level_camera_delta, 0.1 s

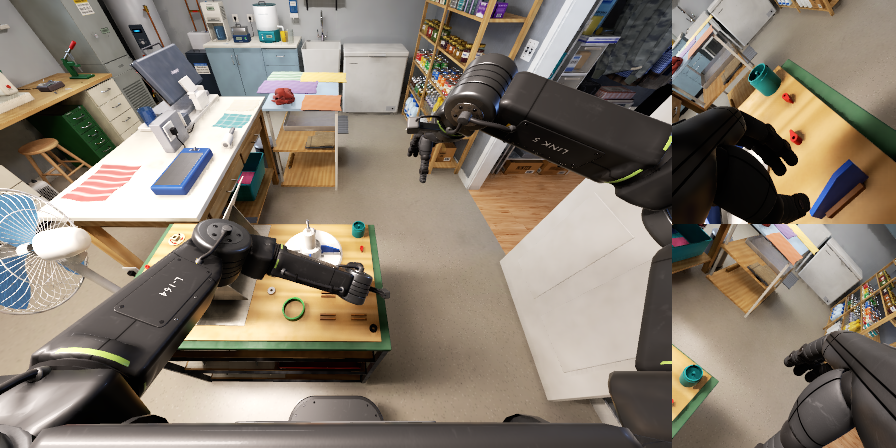R 182 289 430, 0 100 0, 0 0 100, 81, tips 13 -10 103, 18 89 104, 3 89 105, -11 90 102, -24 88 86. L 63 658 328, 0 100 -1, -8 -1 -100, 24, tips 13 -21 104, 20 -58 106, 5 -57 105, -8 -34 55, -18 -33 50. Base. Head 0 49. Camera 756, 0 75 66, 100 0 0

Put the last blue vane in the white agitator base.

R501500500 L516514493501492500501t500500500m500500500l500500500 B500500500 E500500
